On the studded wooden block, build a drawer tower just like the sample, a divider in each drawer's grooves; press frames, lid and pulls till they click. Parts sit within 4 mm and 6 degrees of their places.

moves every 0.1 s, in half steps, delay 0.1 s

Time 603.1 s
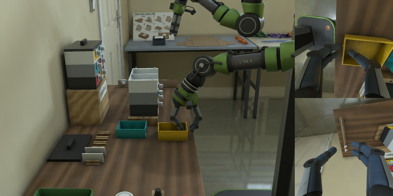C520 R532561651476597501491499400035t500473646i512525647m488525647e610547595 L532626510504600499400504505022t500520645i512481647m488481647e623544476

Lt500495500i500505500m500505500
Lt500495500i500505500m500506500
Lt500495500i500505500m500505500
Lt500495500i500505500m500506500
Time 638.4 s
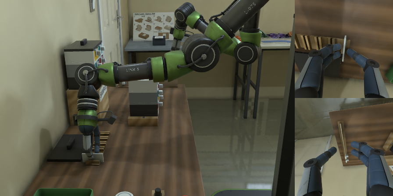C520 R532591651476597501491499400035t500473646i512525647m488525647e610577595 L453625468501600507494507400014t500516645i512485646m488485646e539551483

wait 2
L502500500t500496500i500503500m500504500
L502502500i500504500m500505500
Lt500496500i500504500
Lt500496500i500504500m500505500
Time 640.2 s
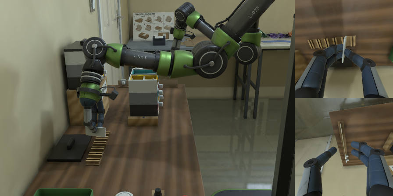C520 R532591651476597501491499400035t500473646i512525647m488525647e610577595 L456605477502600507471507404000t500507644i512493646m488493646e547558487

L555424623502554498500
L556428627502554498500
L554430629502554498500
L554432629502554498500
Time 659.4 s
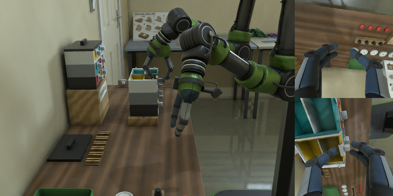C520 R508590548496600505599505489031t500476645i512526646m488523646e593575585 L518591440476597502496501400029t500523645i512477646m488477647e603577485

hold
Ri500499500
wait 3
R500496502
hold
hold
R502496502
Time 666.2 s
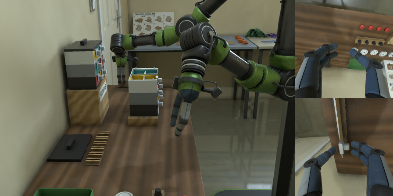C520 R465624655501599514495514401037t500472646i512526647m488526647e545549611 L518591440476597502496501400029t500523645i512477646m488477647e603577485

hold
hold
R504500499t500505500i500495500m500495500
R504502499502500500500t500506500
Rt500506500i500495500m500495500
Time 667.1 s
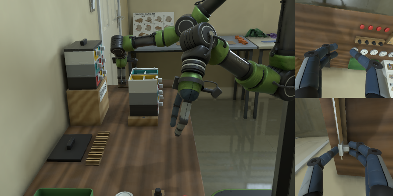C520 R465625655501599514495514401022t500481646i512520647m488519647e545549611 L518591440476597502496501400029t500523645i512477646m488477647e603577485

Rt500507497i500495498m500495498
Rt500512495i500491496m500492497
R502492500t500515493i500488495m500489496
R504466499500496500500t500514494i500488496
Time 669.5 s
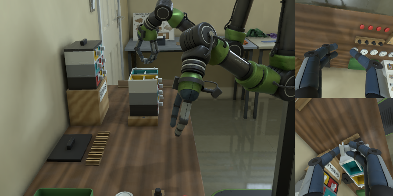C520 R498581592492600505589509455015t500485644i512520647m488513645e589575592 L518591440476597502496501400029t500523645i512477646m488477647e603577485

R560492390497448496500
R554510403497452496500
R545526422497458496500
R529526451498472498500i500482493m500499500
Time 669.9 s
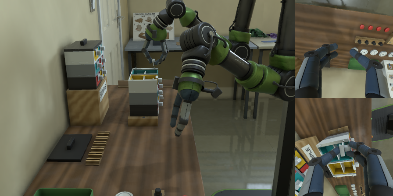C520 R507579575492600502598508482015t500485645i512520647m488513645e595576591 L518591440476597502496501400029t500523645i512477646m488477647e603577485

hold
R507506491
hold
hold
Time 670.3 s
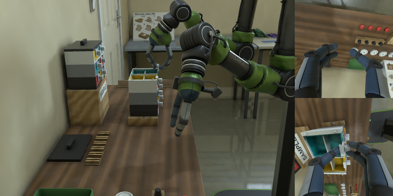C520 R510583568493600501600507494015t500485645i512520647m488513645e599576591 L518591440476597502496501400029t500523645i512477646m488477647e603577485

hold
R502500502494502499500
R501502504487504496500
R499504506483506495500
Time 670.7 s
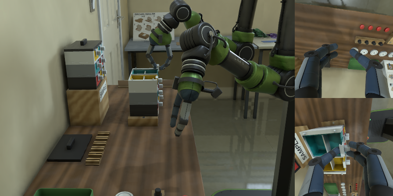C520 R510583568493600499600507494015t500485645i512520647m488513645e599576591 L518591440476597502496501400029t500523645i512477646m488477647e603577485

R499504506483508495500
R499508504487506496500
R500512502
R503512504
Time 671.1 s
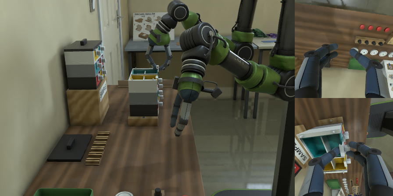C520 R510584569496600491599503490015t500485645i512520647m488513645e599576592 L518591440476597502496501400029t500523645i512477646m488477647e603577485

R503508506502500500500
R500504502516500500500
R499504496528500500500
R501504492526500500500
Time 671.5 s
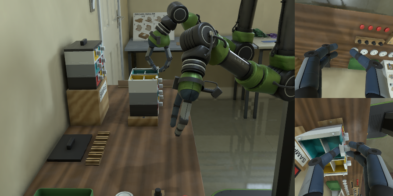C520 R510585569496600494599503490015t500485645i512520647m488513645e599576592 L518591440476597502496501400029t500523645i512477646m488477647e603577485

R501504494
hold
hold
hold
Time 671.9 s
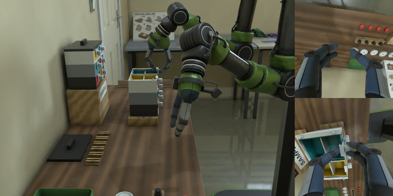C520 R509586568497600504599504490015t500485645i512520647m488513645e598576591 L518591440476597502496501400029t500523645i512477646m488477647e603577485

hold
R500502500i500482492m500500501
R500506500
R500510500i500483493
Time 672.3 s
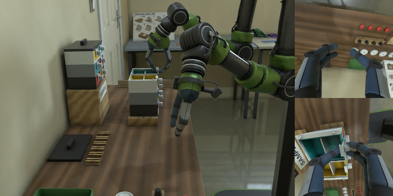C520 R509586568496600504599504490015t500485645i512520647m488513646e598576591 L518591440476597502496501400029t500523645i512477646m488477647e603577485

R502514500
R502518502
R502518502
hold
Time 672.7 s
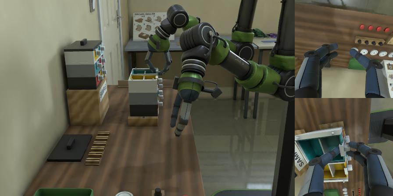C520 R509589568497600504599504490015t500485645i512520647m488513646e599576591 L518591440476597502496501400029t500523645i512477646m488477647e603577485

hold
hold
hold
Rt500505499i500491497
Rt500500501i500499500
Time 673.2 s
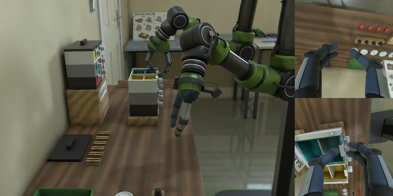C520 R509590568496600504599504490015t500485645i512520647m488513646e599576591 L518591440476597502496501400029t500523645i512477646m488477647e603577485

Rt500499500i500501500m500502500
Rt500497500i500502500m500503500
Rt500496499i500503499m500505500
Rt500493500i500506500m500511501
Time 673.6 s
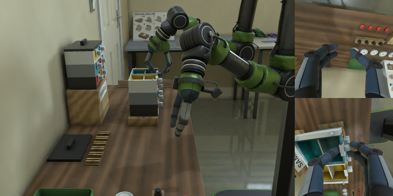C520 R509590568497600504599504490019t500482645i512523647m488514646e599576591 L518591440476597502496501400029t500523645i512477646m488477647e603577485

Rt500494500i500506500m500512501
Ri500502500m500508501
Rt500498500i500498500m500503500
hold
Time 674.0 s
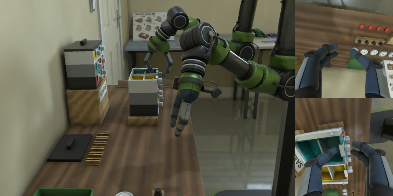C520 R509590568497600504599504490033t500476645i512528647m488525647e600576591 L518591440476597502496501400029t500523645i512477646m488477647e603577485

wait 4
R502498500
R502496500
hold
R502494502
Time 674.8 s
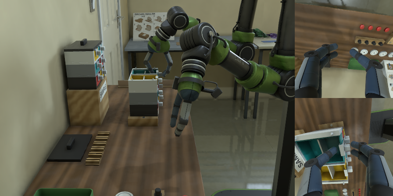C520 R509590568496600504599504490033t500475645i512525647m488525646e599576591 L518591440476597502496501400029t500523645i512477646m488477647e603577485

R502490502
R502480502
R508472501498498502500
R520470499497494507500
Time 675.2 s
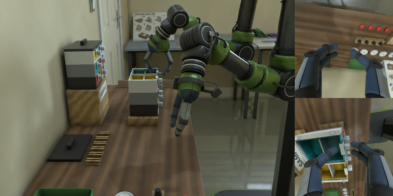C520 R509588568496600504599504490033t500475645i512525647m488525646e599576591 L518591440476597502496501400029t500523645i512477646m488477647e603577485

R530476499495494507500
R534484499
R528496500
R518510499
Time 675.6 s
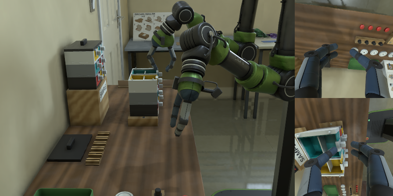C520 R514584568493600502599507493033t500475645i512525647m488525646e603577592 L518591440476597502496501400029t500523645i512477646m488477647e603577485

R508518499
R500522500
R498524502
R498530502t500498501
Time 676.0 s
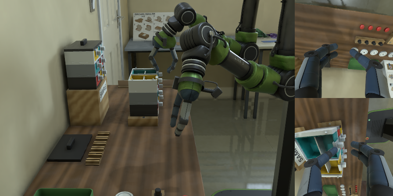C520 R514586568492600501599508493032t500476644i512525647m488525646e604577593 L518591440476597502496501400029t500523645i512477646m488477647e603577485

R500532502
Rt500496503
R502530502t500495503
Rt500494504
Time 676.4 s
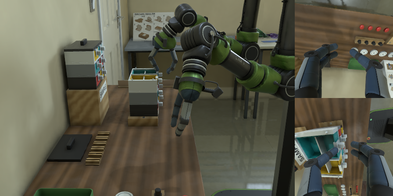C520 R514586568490599501599510493030t500478643i512525647m488525646e605577593 L518591440475597502496501400029t500523645i512477646m488477647e603577485

Rt500493504
hold
Rt500492504
R503514504t500487504i500503500m500503500
R503486504t500486504
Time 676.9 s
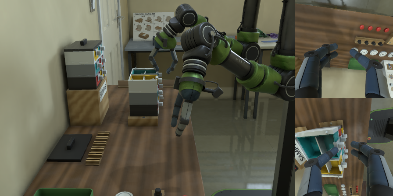C520 R514586568489599501599511493030t500478644i512525647m488525646e605577594 L518591440475597502496501400029t500523645i512477646m488477647e603577485

R504462524497514492500t500485504m500503500
R507448560493536495500t500486503
R519450596490556498500t500501499
R529472623488568498500t500507498
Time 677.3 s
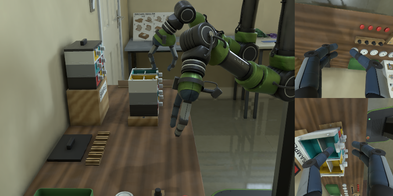C520 R514583571492600501599508486047t500463648i512528647m488528646e603577593 L517591440476597502496501400029t500523645i512477646m488477647e603577485

R536494638488574500500
R535508644488576502500
R535514646490576502500t500502499
R533516647490576504500
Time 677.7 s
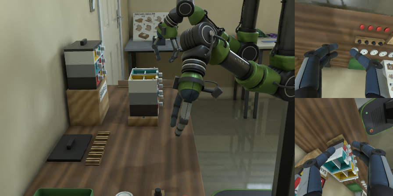C520 R519580591492600496586505450041t500470646i512528647m488528646e606577595 L518591440475597502496501400029t500523645i512477646m488477647e603577485

R535518648491576505500
R535518648491576507500
R537518648493576509500
R535518646493576509500
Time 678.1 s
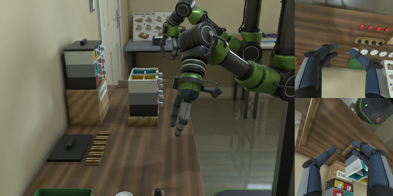C520 R523582614488599494559502419040t500471645i512528647m488528646e611577595 L518591440476597502496501400029t500523645i512477646m488477647e603577485

R535518646495574509500
R535518644496574511500
R532524629498570510500
R526534605498562510500
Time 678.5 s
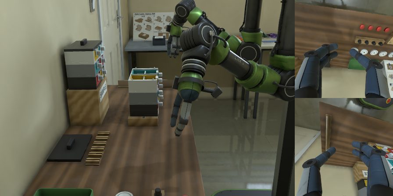C520 R528585636480598496522500402040t500471645i512528647m488528646e611577595 L518591440476597502496501400029t500523645i512477646m488477647e603577485

R519536572499546506500
R513526543501528504500
hold
hold
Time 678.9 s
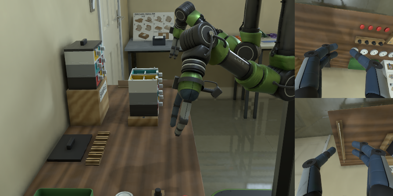C520 R531590650475597500494499400040t500471645i512528647m488528646e610577595 L518591440476597502496501400029t500523645i512477646m488477647e603577485

hold
hold
hold
B500504500
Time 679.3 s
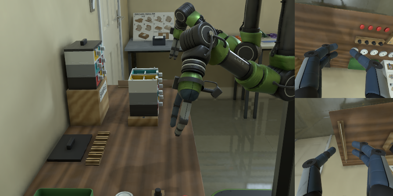C520 R532591651475597501492499400040t500471645i512528647m488528646e610577595 L518591440476597502496501400029t500523645i512477646m488477647e603577485

B500515500
B500530501
B500544501
B500552501
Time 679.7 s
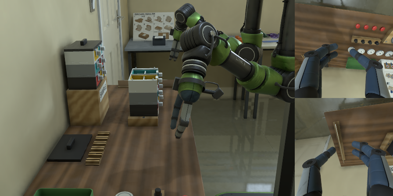C520 R531592644475597501492499400040t500471645i512528647m488528646e610577589 L517590432476597501496500400029t500523645i512477646m488477647e603577479

B500555501
B500552501
B500544501
B500531501
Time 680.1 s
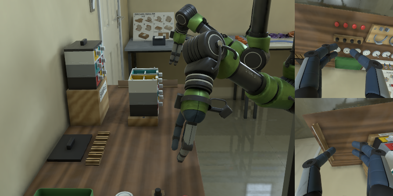C520 R529590618475597502492500400040t500471645i512528647m488528646e608577566 L516592407476597502496501400029t500523645i512477646m488477647e601577456

B500515500
hold
hold
hold
